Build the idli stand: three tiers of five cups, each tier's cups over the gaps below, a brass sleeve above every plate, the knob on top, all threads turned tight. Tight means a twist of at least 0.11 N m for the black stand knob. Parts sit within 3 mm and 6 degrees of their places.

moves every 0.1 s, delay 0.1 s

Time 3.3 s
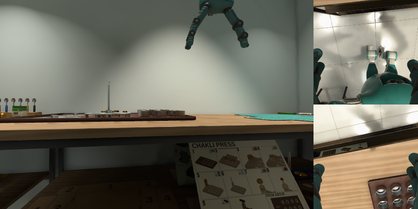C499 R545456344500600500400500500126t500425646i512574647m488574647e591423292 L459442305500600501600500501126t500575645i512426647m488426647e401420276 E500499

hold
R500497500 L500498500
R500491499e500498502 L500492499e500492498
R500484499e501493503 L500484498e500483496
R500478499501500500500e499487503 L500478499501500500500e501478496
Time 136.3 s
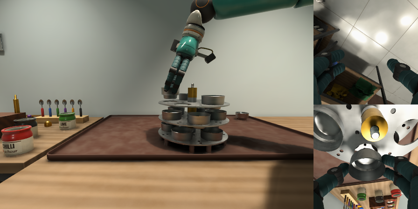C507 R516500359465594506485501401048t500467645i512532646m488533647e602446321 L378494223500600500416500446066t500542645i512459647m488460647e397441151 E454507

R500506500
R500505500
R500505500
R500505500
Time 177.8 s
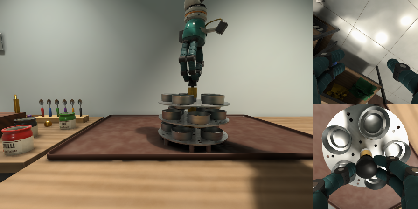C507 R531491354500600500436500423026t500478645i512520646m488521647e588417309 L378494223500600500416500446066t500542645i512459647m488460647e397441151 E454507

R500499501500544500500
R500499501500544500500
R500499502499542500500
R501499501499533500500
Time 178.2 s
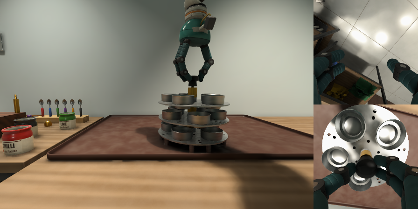C507 R531491353500600499402500479026t500478645i512520646m488521647e581410304 L378494223500600500416500446066t500542645i512459647m488460647e397441151 E454507

R501499501500521500500
R501499501501510500500
hold
R501499502500500500500
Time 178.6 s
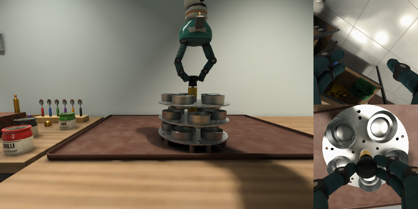C507 R531491353500600500400500507026t500478645i512520646m488521647e581410303 L378494223500600500416500446066t500542645i512459647m488460647e397441151 E454507

hold
hold
R500500500500500500500
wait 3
Rt500510497i500492498m500490497
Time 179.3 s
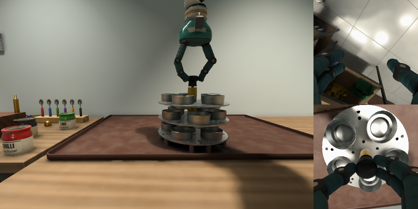C507 R530491353500600499400500507026t500478645i512520646m488521647e581410304 L378494223500600500416500446066t500542645i512459647m488460647e397441151 E454507

Rt500504499i500497499m500496499
Rt500499500i500501500m500501500
Rt500498500i500502500m500502500
Rt500497500i500503500m500503500
Rt500496500i500504500m500504500
Rt500495500i500506500m500505500
Rt500497500
hold
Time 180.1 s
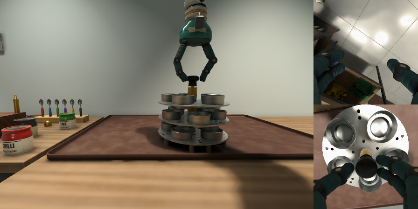C507 R530491353500600499400500507036t500472645i512524647m488526647e581410304 L378494223500600500416500446066t500542645i512459647m488460647e397441151 E454507

hold
R500500500500499500500
R500499501501490500500e511509506
R501498501501477500500e525524516
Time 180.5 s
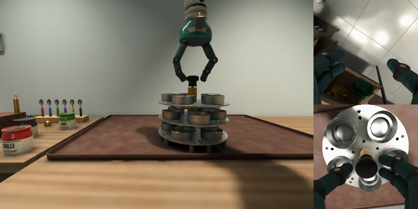C507 R531491353500600499400500504040t500471645i512528647m488528647e581410304 L378494223500600500416500446066t500542645i512459647m488460647e397441151 E454507

R501499501501462500500e534540526
R500500501501450500500e527539525
R499500500501444500500
R499500500501443500500
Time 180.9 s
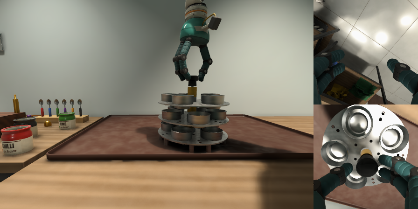C507 R531490354500600500417500445040t500471645i512528647m488528647e593424313 L378494223500600500416500446066t500542645i512459647m488460647e397441151 E454507

R500500500501443500500
R500500500501443500500
R500500500501443500500
R499500500501443500500
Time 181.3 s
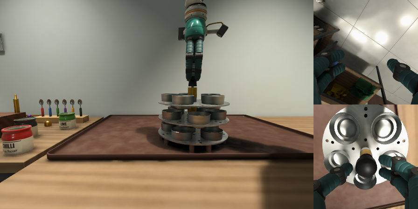C507 R531490354500600500488500401040t500471645i512528647m488528647e595430317 L378494223500600500416500446066t500542645i512459647m488460647e397441151 E454507

R499500500501443500500
R500500499501442500500
R500500499501442500500
R500500500500443500500
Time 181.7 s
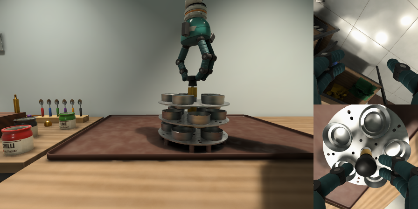C507 R531490354500600501569501427040t500471645i512528647m488528647e596434319 L378494223500600500416500446066t500542645i512459647m488460647e397441151 E454507

R500500500500443500500
R500500500501443500500
R500500500501443500500
R500500500501442500500
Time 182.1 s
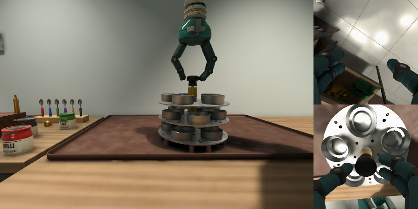C507 R531490354500600500600500505040t500471645i512528647m488528647e597436320 L378494223500600500416500446066t500542645i512459647m488460647e397441151 E454507

R499500500501442501500
R500500499500443500500e501506503
R500500499500443500500
R500500500501442500500
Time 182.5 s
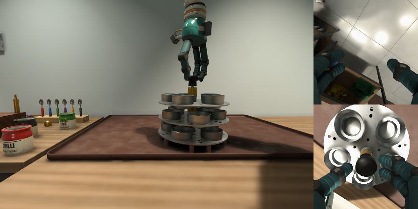C507 R531490354500600500560500580040t500471645i512528647m488528647e597438321 L378494223500600500416500446066t500542645i512459647m488460647e397441151 E454507

R500500500501443500500
R500500500500444500500
R500500500500452500500
R500500500500464500500
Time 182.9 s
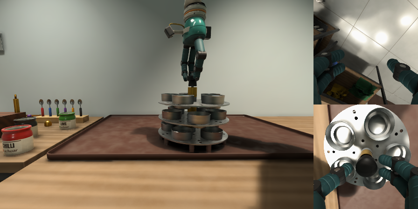C507 R531490354500600500480500598040t500471645i512528647m488528647e597439322 L378494223500600500416500446066t500542645i512459647m488460647e397441151 E454507

R500500500500479500500
hold
R500500500500499500500
hold
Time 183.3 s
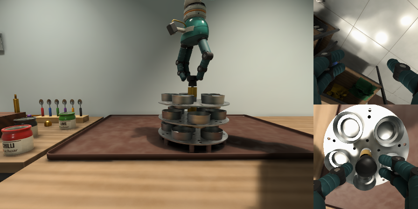C507 R531490354500600500455500589040t500471645i512528647m488528647e597440322 L378494223500600500416500446066t500542645i512459647m488460647e397441151 E454507

Rt500502500i500498500m500497500
Rt500510500i500490500m500494500
hold
Rt500505500i500495500m500494500
Rt500499500i500500499m500494500
Rt500505499i500496499m500497499
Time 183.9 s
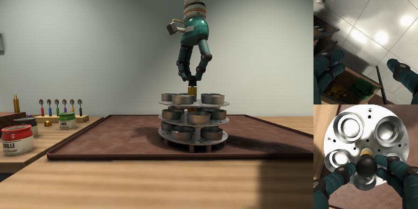C507 R531490354500600500455500589028t500477646i512521647m488523647e597440322 L378494223500600500416500446066t500542645i512459647m488460647e397441151 E454507

Rt500511497i500492498m500494498
R501500500t500513496i500491498m500494497
Rm500493498
R500500501500505500500
R500500501500511500500
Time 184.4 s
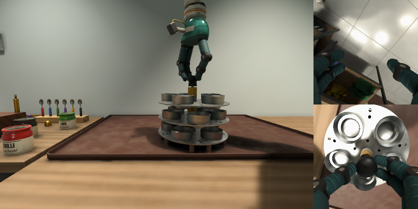C507 R531490354500600500456500590026t500478646i512520647m488522647e597439322 L378494223500600500416500446066t500542645i512459647m488460647e397441151 E454507

R500500500500523500500t500513495i500491497m500492497
R500500500500536500500t500514495i500489497m500491497
R500500500500543500500t500513495i500490497
R501499500500544500500t500511497i500492498m500493498
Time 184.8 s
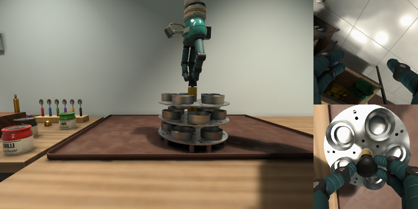C507 R530490354500600500496500600025t500478645i512520647m488521647e597439322 L378494223500600500416500446066t500542645i512459647m488460647e397441151 E454507

R501499500499544500500
R501500500499544500500t500512496i500490497m500492498
R501500500499544500500t500514495i500489497m500491497
R501500500499544500500t500515494i500488496m500490497
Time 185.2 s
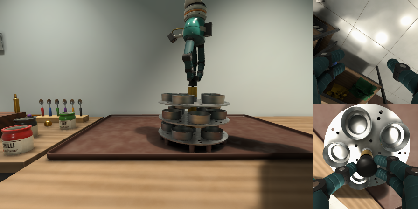C507 R530490354500600500559500581026t500478646i512520647m488521647e597437321 L378494223500600500416500446066t500542645i512459647m488460647e397441151 E454507

R501500499499544499500
R500500499500544499500
R500500499500544500500
R501499499499544500500
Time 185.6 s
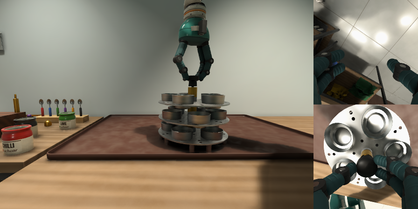C507 R530490354500600501596500527025t500479645i512520646m488521646e596435320 L378494223500600500416500446066t500542645i512459647m488460647e397441151 E454507

R501499499499544500500
R500500499499544500500
R500499499499544500500
R500499499499544500500
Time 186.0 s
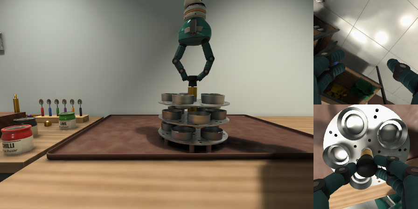C507 R530490354500600501592500461025t500478645i512520646m488521646e596432318 L378494223500600500416500446066t500542645i512459647m488460647e397441151 E454507

R500499499499544500500
R500499499500544500500
R499499499500544500500
R499499499499544500500
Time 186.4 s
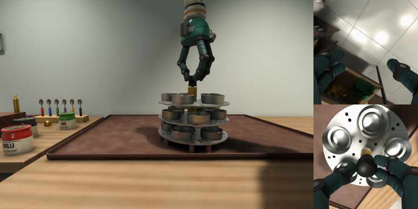C507 R530490354501600501548500412025t500478645i512520646m488521646e594427315 L378494223500600500416500446066t500542645i512459647m488460647e397441151 E454507

R499499500499544500500
R499499500499544500500
R499499500500544500500
R499499500500544500500
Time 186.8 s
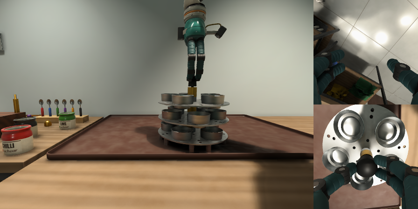C507 R530490354501600500483500401025t500479645i512520646m488521647e590421312 L378494223500600500416500446066t500542645i512459647m488460647e397441151 E454507

R499499500500544500500
R499499501500544500500
R499499501500544500500
R499499501500544501500
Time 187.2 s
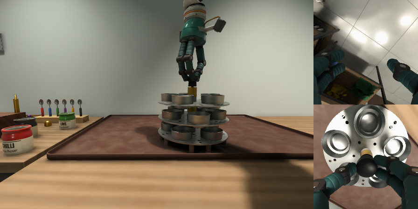C507 R531490354501600500420501440025t500479645i512520646m488521647e583412306 L378494223500600500416500446066t500542645i512459647m488460647e397441151 E454507

R499499501500544501500
R500499501499543500500
R500499502499534500500
R500498501500522500500
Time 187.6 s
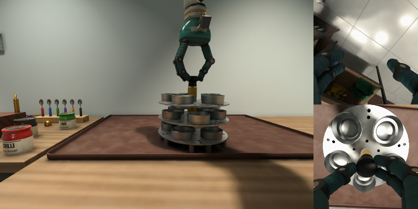C507 R531490354501600499400500491025t500479645i512520646m488521647e580409304 L378494223500600500416500446066t500542645i512459647m488460647e397441151 E454507

R500498501501511500500
hold
hold
Rt500513496i500490497m500491497e507505504
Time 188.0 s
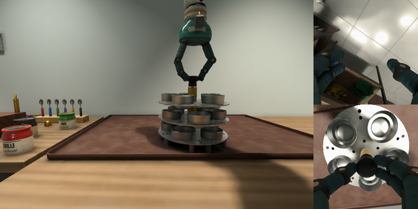C507 R531490353501600499400501506025t500479645i512520646m488521647e581410304 L378494223500600500416500446066t500542645i512459647m488460647e397441151 E454507

Rt500505498i500496499m500496499
Rt500499500i500501500m500501500
Rt500498500i500502500m500502500
Rt500497500i500503500m500503500
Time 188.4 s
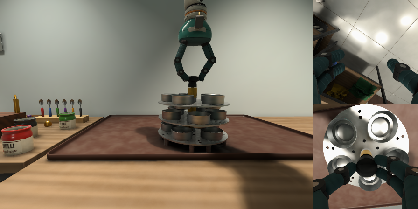C507 R531490353501600499400501506028t500477646i512521647m488522647e582411305 L378494223500600500416500446066t500542645i512459647m488460647e397441151 E454507

Rt500497500i500504500m500504500
Rt500495500i500506500m500505500
hold
Ri500503500
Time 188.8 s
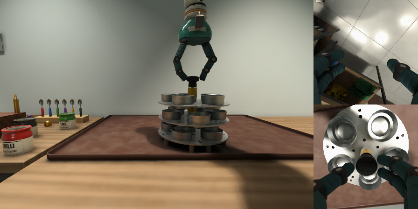C507 R531490354500600500400500506037t500473646i512526647m488527647e582411305 L378494223500600500416500446066t500542645i512459647m488460647e397441151 E454507

hold
R500501500500499500500
R500501500500489501500e513512508
R500501500500475501500e527528518
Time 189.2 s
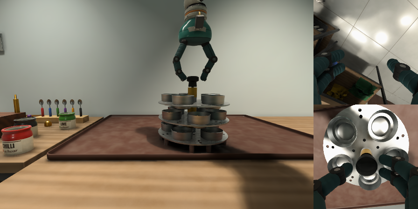C507 R531490354500600500400500503040t500471646i512528647m488528647e582411305 L378494223500600500416500446066t500542645i512459647m488460647e397441151 E454507

R500501500501460501500e530539525
R499501500501449500500
R499500500501444500500e511524515
R499500500501443500500
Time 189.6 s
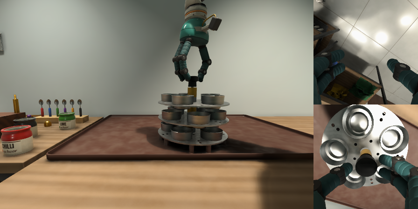C507 R530490354499600500419499442040t500471646i512528647m488528647e593424313 L378494223500600500416500446066t500542645i512459647m488460647e397441151 E454507

R499500500501443500500
R500500500501443500500
R500500500501442500500
R500500500501442501500
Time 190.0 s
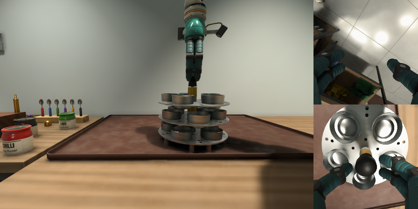C507 R530490354500600500492500400040t500471646i512528647m488528647e595431317 L378494223500600500416500446066t500542645i512459647m488460647e397441151 E454507

R500500500501443501500
R499500500501443500500
R499500500501443500500
R500500500501443500500
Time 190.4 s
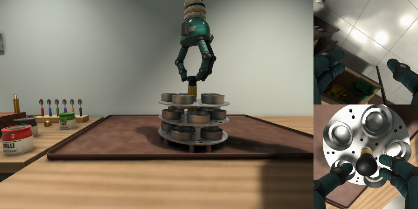C507 R530490354500600500571500430040t500471646i512528647m488528647e596434320 L378494223500600500416500446066t500542645i512459647m488460647e397441151 E454507

R500500499501442501500
R500500499501442501500
R500500500501443500500
R500500500501443500500
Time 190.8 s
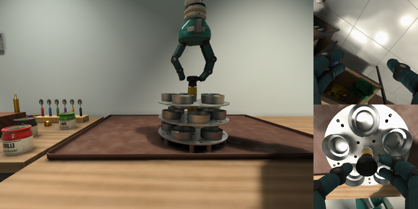C507 R530490354499600500600501510040t500471646i512528647m488528647e597436320 L378494223500600500416500446066t500542645i512459647m488460647e397441151 E454507

R500500500501443500500
R500500499501442500500
R500500499501442501500
R500500500501443501500e501506503
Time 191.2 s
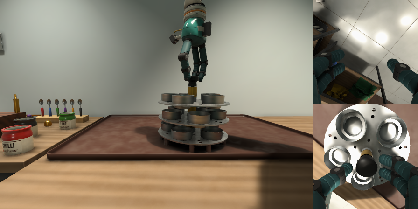C507 R530490354500600500556500583040t500471646i512528647m488528647e597438321 L378494223500600500416500446066t500542645i512459647m488460647e397441151 E454507

R500500500501443500500
R500500500501443500500
R501500500500451500500
R500499500500462500500
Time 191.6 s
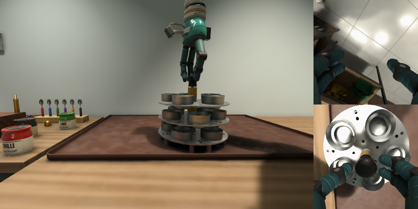C507 R530490354500600500475500597040t500471646i512528647m488528647e597440322 L378494223500600500416500446066t500542645i512459647m488460647e397441151 E454507

R500500500500477500500
R500500500500491500500
R500500500
hold
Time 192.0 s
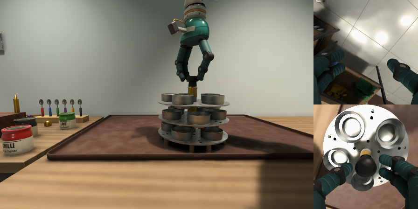C507 R530490354500600500449500586040t500471646i512528647m488528647e597440322 L378494223500600500416500446066t500542645i512459647m488460647e397441151 E454507

Rt500503500i500497500m500497500
Rt500511500i500494500m500489500
Rt500505500m500495500
Rt500506500i500494500m500494500
Rt500499499i500494499m500499499
Rt500506498i500497499m500495499
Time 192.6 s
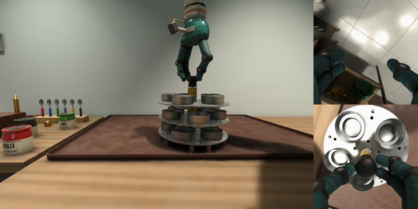C507 R530490354500600500449500586030t500476646i512522647m488522647e597440323 L378494223500600500416500446066t500542645i512459647m488460647e397441151 E454507

Rt500511496i500494497m500492497
Rt500517495i500492497m500488497
Ri500492497
R500499501500506500500m500489497
R500500501500515500500
R500500500500527500500
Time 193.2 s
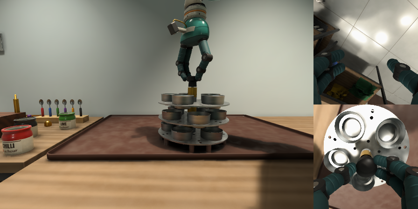C507 R530490354500600500452500588026t500478646i512520646m488521647e597440322 L378494223500600500416500446066t500542645i512459647m488460647e397441151 E454507

R500500500500538500500
R500500501500543500500
R500499500499544500500
R501500500499544500500
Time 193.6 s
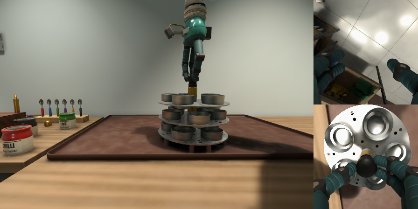C507 R530490354500600500502500600026t500478646i512520646m488521647e597439322 L378494223500600500416500446066t500542645i512459647m488460647e397441151 E454507

R501500500499544500500
R501499500499544499500
R501500500499544499500
R501500499499544500500
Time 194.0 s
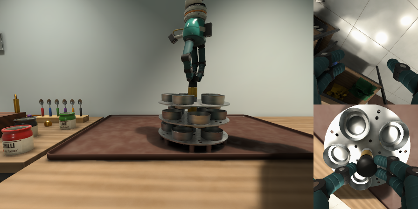C507 R530490354500600500564500577026t500478646i512520646m488521647e597437321 L378494223500600500416500446066t500542645i512459647m488460647e397441151 E454507

R501499499499544500500
R500500499499544500500
R500500499499544500500
R500499499499544500500m500488496
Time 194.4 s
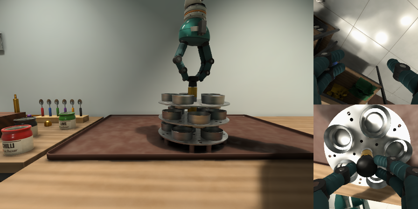C507 R530490354499600500598501521026t500478646i512520646m488521647e597435320 L378494223500600500416500446066t500542645i512459647m488460647e397441151 E454507

R500499498499544499500
R500500499499544499500
R500500499499544500500
R500499499499544500500
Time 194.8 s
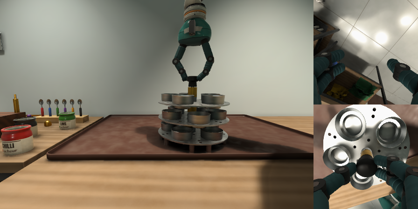C507 R530490354500600500590500456026t500478646i512520646m488521647e596433318 L378494223500600500416500446066t500542645i512459647m488460647e397441151 E454507

R500499499499544500500
R499499499500544500500
R499499499500544500500
R499499500499544500500
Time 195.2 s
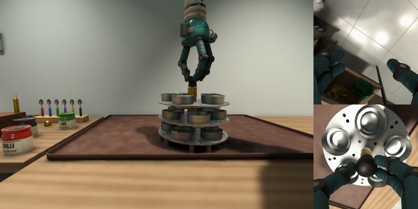C507 R530490354500600500543500410026t500478646i512520646m488521647e594428316 L378494223500600500416500446066t500542645i512459647m488460647e397441151 E454507

R499499500499544500500
R499499500500544500500
R499499500500544500500
R500499500499544500500
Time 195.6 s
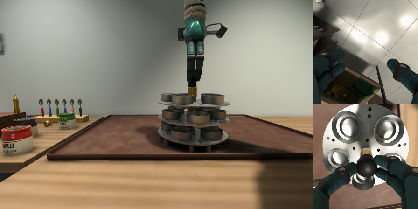C507 R531490354500600500477501403026t500478646i512520646m488522647e591422312 L378494223500600500416500446066t500542645i512459647m488460647e397441151 E454507

R500499500499544500500
R499499501500544500500
R500499501500544500500
R500499501500544500500
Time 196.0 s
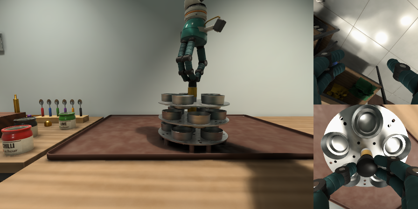C507 R531491354501600500422501438026t500478646i512520646m488522647e586414307 L378494223500600500416500446066t500542645i512459647m488460647e397441151 E454507

R500499501500543500500
R500498501500535500500
R501498501499524501500
R501499501500513501500
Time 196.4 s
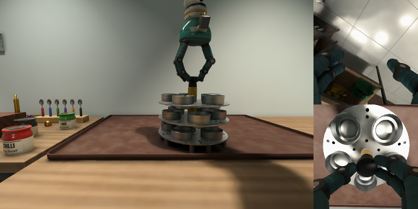C507 R531491354501600500400501494026t500478646i512520646m488522647e581409304 L378494223500600500416500446066t500542645i512459647m488460647e397441151 E454507

R501499501500505500500
hold
Ri500491498m500486495
Rt500512496i500493498m500488496e507506504
